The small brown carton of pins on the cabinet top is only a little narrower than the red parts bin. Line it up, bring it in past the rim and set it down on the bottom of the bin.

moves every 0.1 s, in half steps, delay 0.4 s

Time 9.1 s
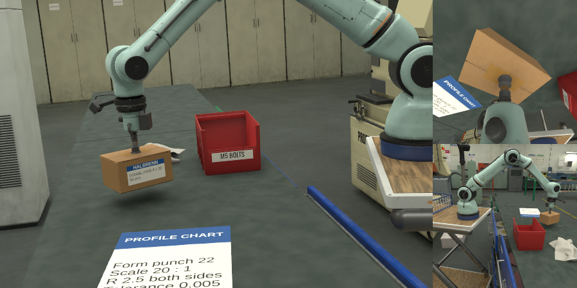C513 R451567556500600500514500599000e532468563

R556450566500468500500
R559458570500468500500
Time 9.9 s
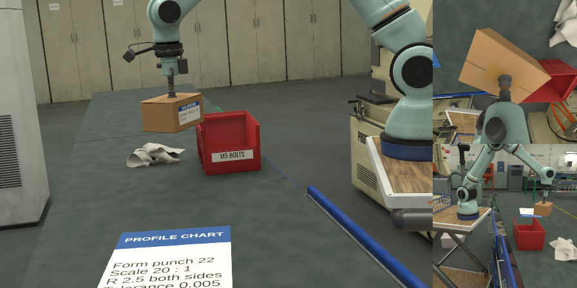C513 R474545584500600500465500594000e557449577

R564498575500468500500e541490531
R561502571500468500500
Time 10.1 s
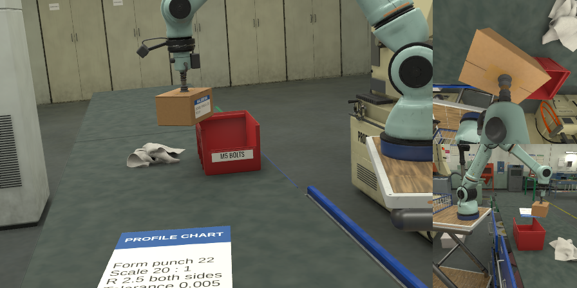C513 R482544593500600500454500589000e562447579

R551502561500468500500
R540504547502470500500
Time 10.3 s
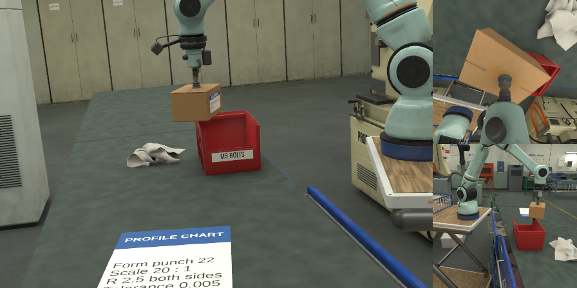C513 R489543601500600500444500583000e567445582

R529502531502478500500
R518500517500486500500
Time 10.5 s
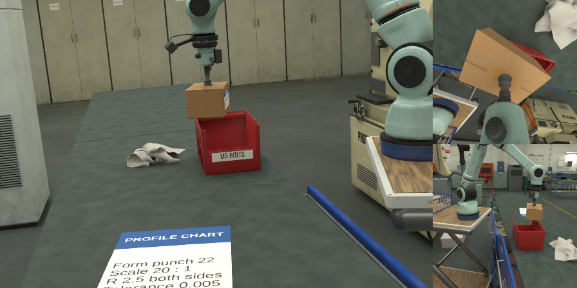C513 R495544610500600500434500575000e572444585

R509498506500492500500
hold
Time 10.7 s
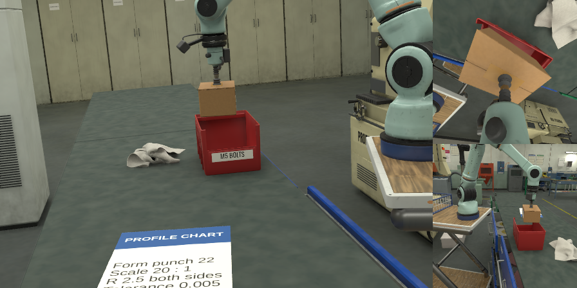C513 R500545615500600500425500566000e574444587

hold
R500496500
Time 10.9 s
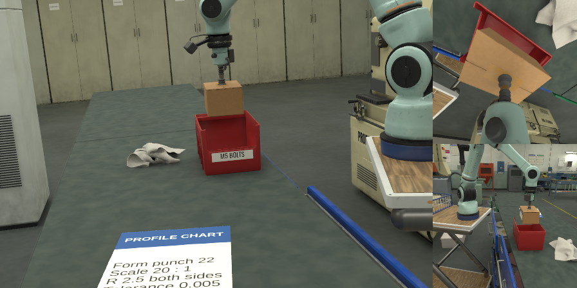C513 R502545618500600500421500562000e575444588

R500498500
R500508498
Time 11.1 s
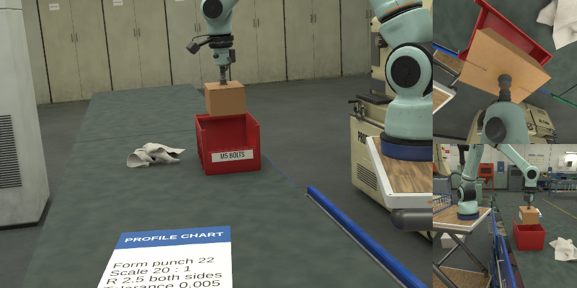C513 R502546618500600500421500561000e575444588

R500522498
R500542500
R500558500
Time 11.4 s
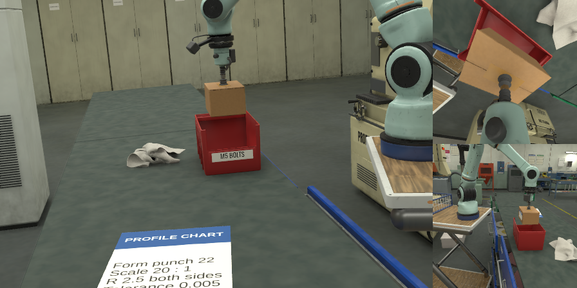C513 R502546618500600500421500561000e575444588

R500566498
R502566498
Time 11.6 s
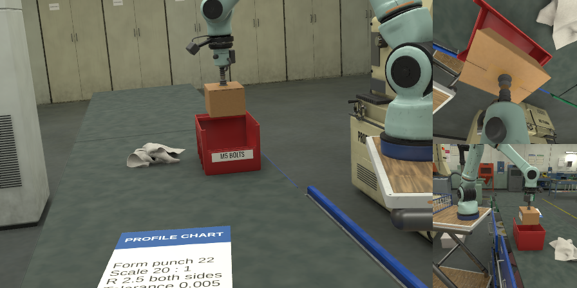C513 R502547618500600500421500561000e574444589

R504566497
R502564498
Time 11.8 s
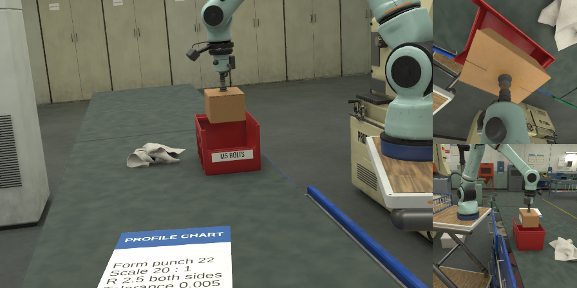C513 R502553618500600500421500561000e570447591

R502556500
R502544500
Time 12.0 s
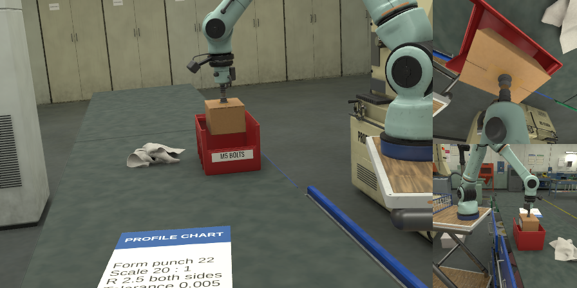C513 R501561618500600500421500561000e567449594

R502530500
R502518498
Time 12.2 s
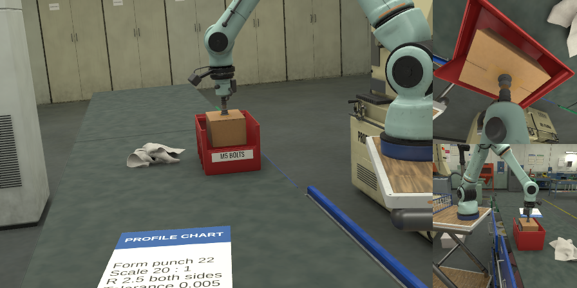C513 R501569618500600500421500561000e562452596

R502510500
R502506500
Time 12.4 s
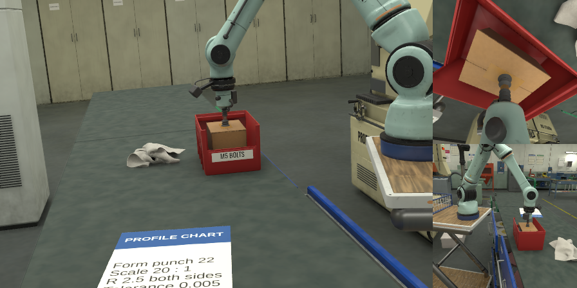C513 R502576618500600500421500561000e559455597

hold
R502504500
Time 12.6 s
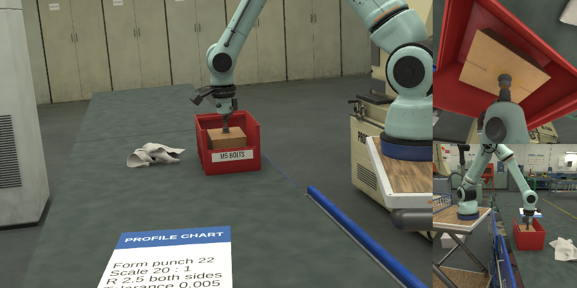C513 R501579618500600500421500561000e558456597

hold
hold
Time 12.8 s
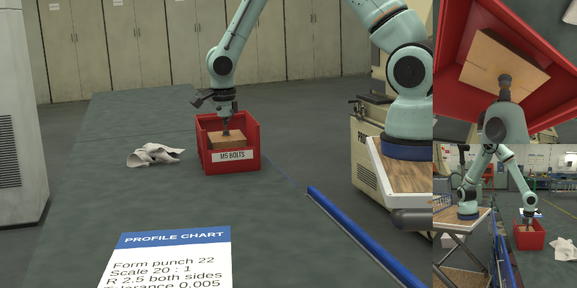C513 R501580618500600500421500561000e557457598

R502506498500500500530
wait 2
R502504500
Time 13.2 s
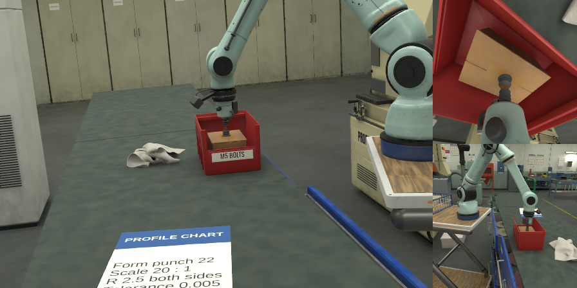C513 R501580618500600500421500561000e557457598

hold
hold
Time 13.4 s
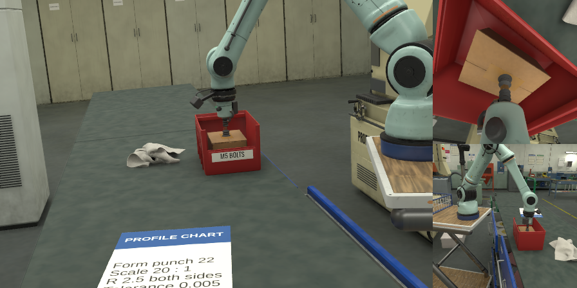C513 R501580618500600500421500561000e557457598

R502494498
R502488498
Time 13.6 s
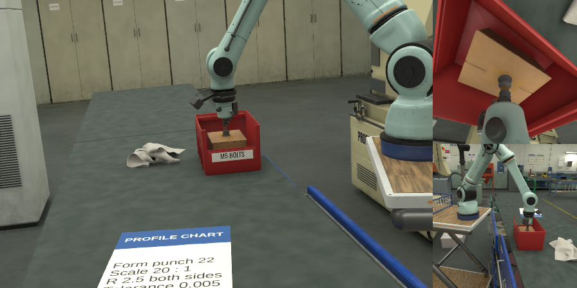C513 R501581618500600500421500561040e557457598

R502474498
R502456500
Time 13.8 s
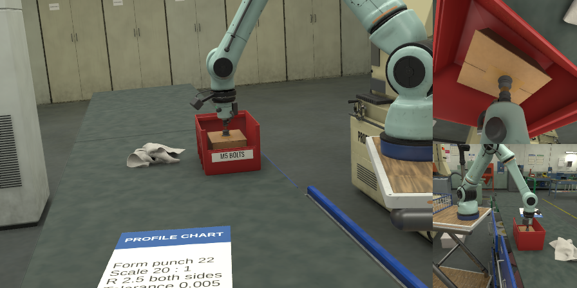C513 R501581618500600500421500561040e557457598

R502434500
R502414498
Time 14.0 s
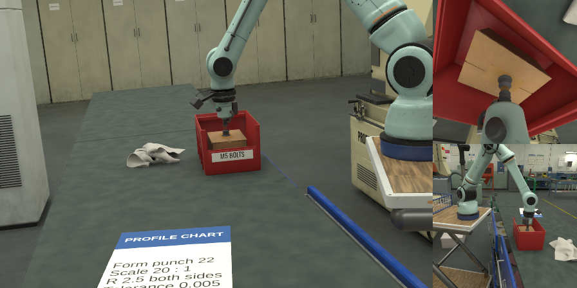C513 R501580618500600500421500561040e558456597

R502408498
R502418498
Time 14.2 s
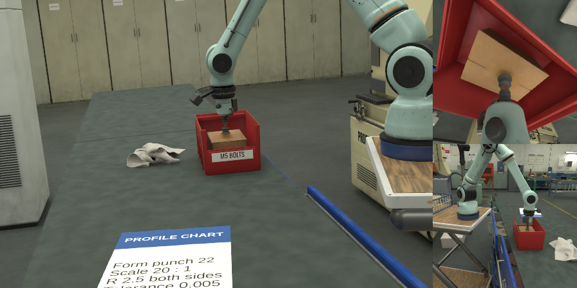C513 R501575618500600500421500561040e560454597

R502438500
R502460500
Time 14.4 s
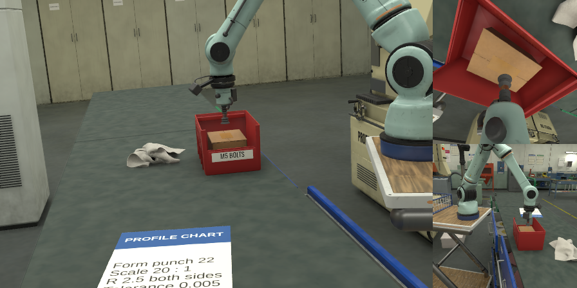C513 R501566618500600500421500561040e565450594

R502478500
hold
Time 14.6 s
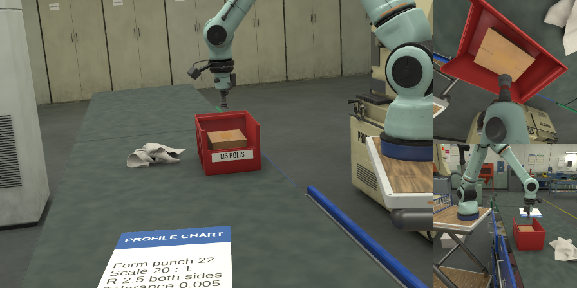C513 R501557618500600500421499561040e570447591

hold
hold
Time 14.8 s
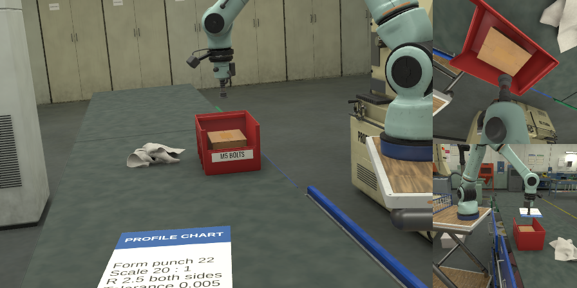C513 R501553618500600500421500561040e572446590

R502498498
hold
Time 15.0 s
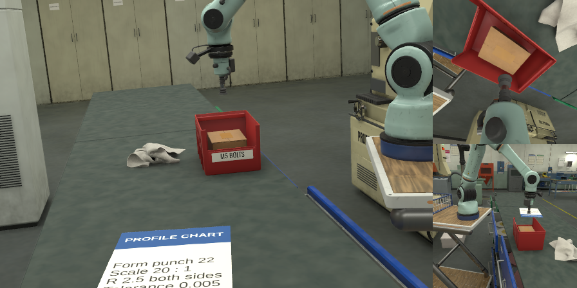C513 R501552618500600500421500561040e572445590

R501498496
hold
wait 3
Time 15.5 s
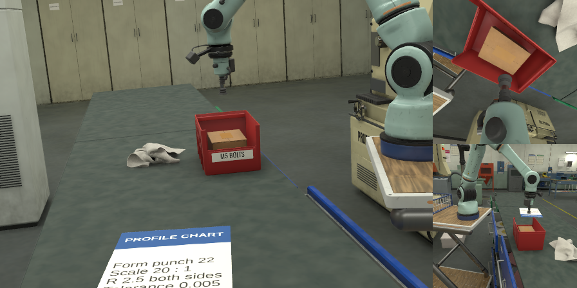C513 R501552618500600500421500561040e572445590

hold
hold
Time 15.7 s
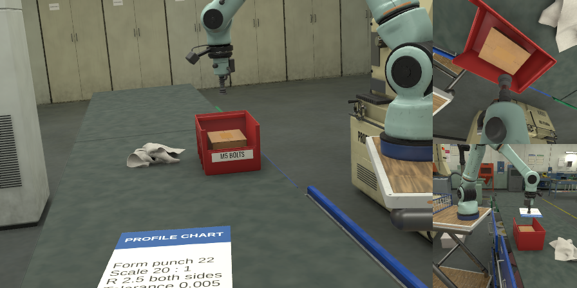C513 R501552618500600500421500561040e572445590

hold
hold
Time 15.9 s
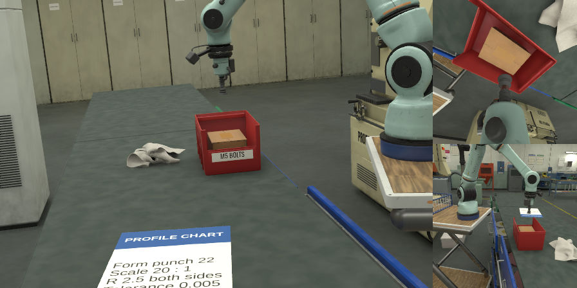C513 R501552618500600500421500561040e572445590

hold
hold
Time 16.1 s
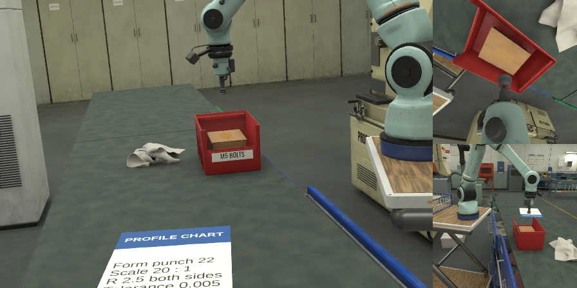C513 R501552618500600500421500561040e572445590

hold
hold
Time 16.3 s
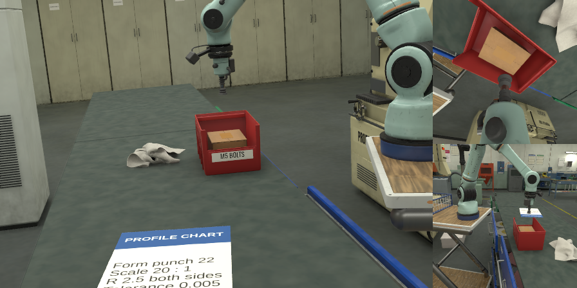C513 R501552618500600500421500561040e572445590

done
